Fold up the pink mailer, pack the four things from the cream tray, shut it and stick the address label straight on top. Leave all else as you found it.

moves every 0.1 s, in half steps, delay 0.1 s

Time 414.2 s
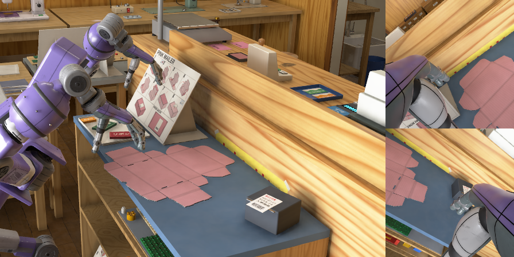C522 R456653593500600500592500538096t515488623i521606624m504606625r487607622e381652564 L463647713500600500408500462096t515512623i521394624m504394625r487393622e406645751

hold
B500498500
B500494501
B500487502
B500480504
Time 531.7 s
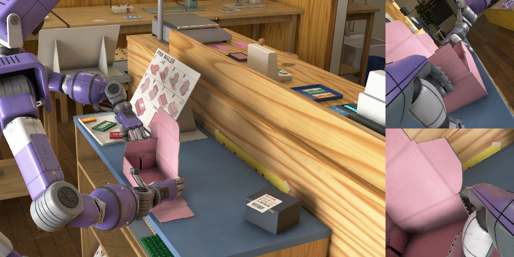C522 R480709647471535589595500531096t482485612i521624613m504616624r487617618e427670542 L456703698517596476450529582050t515486625i521421625m504421625r487420621e366656745

L495492484478494493500m500496501
L495492481471494488500
L498494480471494485500
L499496479472494484500
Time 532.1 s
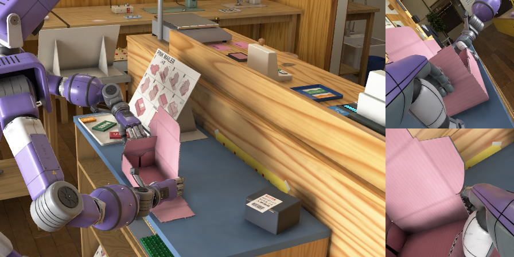C522 R480708647471535589595500531096t482485612i521624613m504616624r487617618e427670542 L455701696524590463449544574049t515486625i521423625m504421626r487420621e361660744

Rr499498501 L500498477473494482500i501485501m500496500
Rr498497501 L501498473475496480500
Rr498495501 L503500470475496480500i501483500m500495500
Rr498494502 L507502465481498488500i502480500
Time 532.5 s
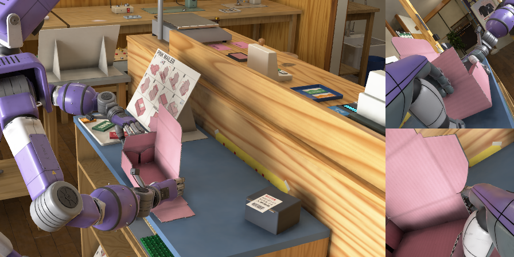C522 R480708646470534589595500531096t482485612i521625612m505616624r487618618e427670542 L455699693538578449453563562046t515486625i520427625m504423625r487420621e356668739

Rr498492502 L511506463489500494500i502477500m500493501
Rr498490503 L512508461i503474501e514512488
L511510460497504498500i503472501m500491502e516510489
L507510462498504499500i504470501m500489503
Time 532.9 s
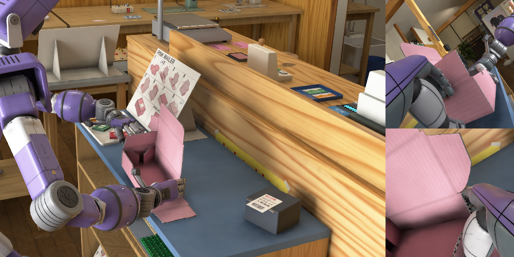C522 R481708645470535589595500532096t481485611i520626611m504617623r486617617e427669541 L457698691543572445455570556043t515486625i520431624m504425624r487420621e356670737

Li504466500m500488503
Rr502497503 L505510468i505464500m501486503
Rr503494504 Li505463499m501486503
Rr504494504 L505510471502504504500i505462499m500485504
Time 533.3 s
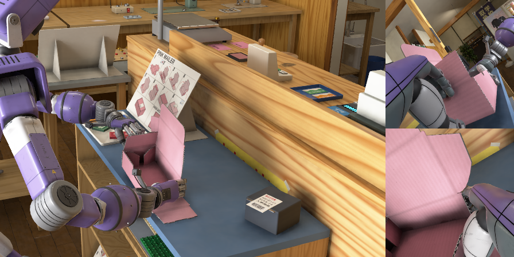C522 R481708645470535589595501532096t480485611i520627611m504617623r486618617e427669541 L457698690544571444456571555043t515486625i520431624m504425624r487420621e356671737

Rr503490505 L498512486511506511500i505461498m500484503
Rr502487505 L493512502522506517500i506460497
Rr501486505 L494512508527506521500i506462496m500487502
L498514506528506522500
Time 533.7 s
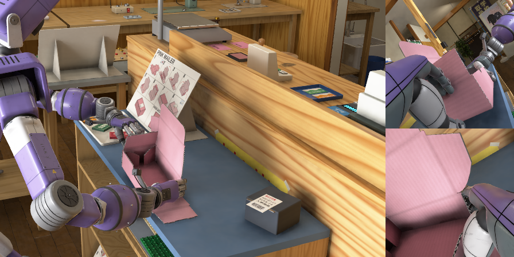C522 R481708645470535589595501532096t481485611i521626611m505617623r488618618e427669541 L455699693538578450452562562053t515486625i522420625m505415626r487420621e356665741

Rr499497500 L503514500528508522500m499495501
Rr498497500 L506514499528510522500i503473495m499498501
L508514499530510523500i503475496m499499501
Rr499492503 L504516501528508522500i502476496m500501501
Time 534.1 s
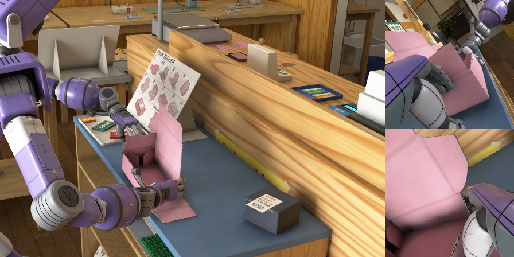C522 R481708646470535589595501532096t481485611i521626612m504617623r486618617e427669541 L455701696526589463448545573057t515486625i523415626m504413626r487420621e361659744

Rr500489504 L491518515522498517500i501478496m500502500
Rr501487506 L471520534516488512500i501480497m500504500e478472518
L461520553506488505500i500484497m500505499
L462514562497496498500i500493499m500505499
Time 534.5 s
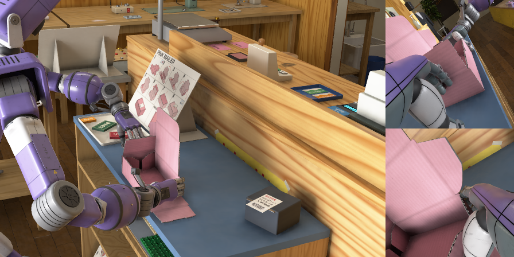C522 R480709647470535589595500532096t482485612i522623614m505616624r486617618e427670542 L451705702515596477442527577063t515486625i523400624m504416627r487420621e360653748

Rr501499501 L467508563486500489500i498510502
Rt499511503i500497501m500496501r501498501 L473498558478500483500i498521502m500502499
L481490544473498479500i498521501
Rr501494501 L488484529472498478500i499513500
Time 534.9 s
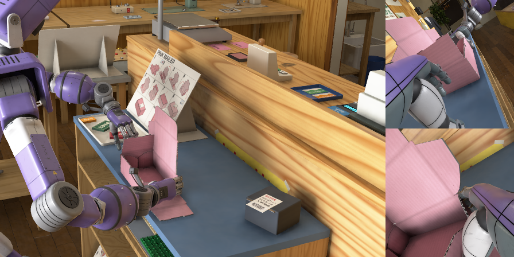C522 R479708648470534589595500532096t483485612i522622614m505615624r487618618e427670542 L445705714524591466445541573055t515486625i521412625m504420626r487420621e351655747

Rm499495501r500493502 L492482519472500478500
Rt501510504r500491503 L493482515472500478500
L497488508481500485500i500501500
hold
